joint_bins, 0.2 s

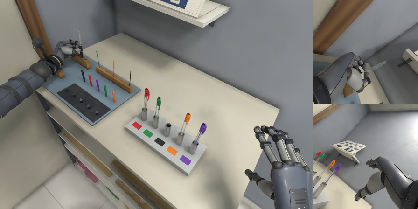R joints 11 61 -39 94 26 38 29, 541 -253 180, 67 60 -43, 32 29 90, 96, tips 15 -12 123, 21 106 124, 4 106 125, -13 107 122, -28 104 102. L joints 7 18 19 72 -12 2 116, 626 508 114, 96 -26 -3, -26 -97 2, 0, tips 18 -36 106, 19 -53 108, 7 -44 64, -10 -42 57, -22 -42 52. Torso joints 816. Base. Camera 214 -182 553, 58 38 -72, 61 -79 8

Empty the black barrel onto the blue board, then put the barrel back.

128 128 128 128 128 128 128 255 128 128 128 128 128 128 128 128 128 128 128 128 128 128 128 128 128 128 128 128 128 128 1 128 128 128 128 128 128 128 128 128 128 128 128 128 128 128 128 128 128 128
